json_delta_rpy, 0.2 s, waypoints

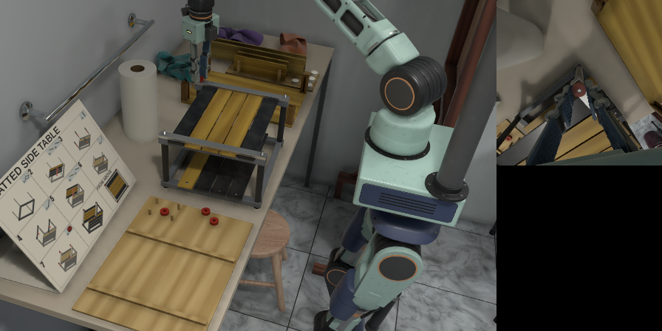R 614 -294 208, 1 0 -100, -40 -92 0, 23. Camera 135 1094 1049, 17 -76 -63, -96 -27 7

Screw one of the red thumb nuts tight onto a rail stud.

{"arm": {"position": {"x": -0.2, "y": 0.0, "z": -0.8}, "rotation": {"roll": 0.0, "pitch": 0.1, "yaw": -0.7}, "grip": 0.13}}
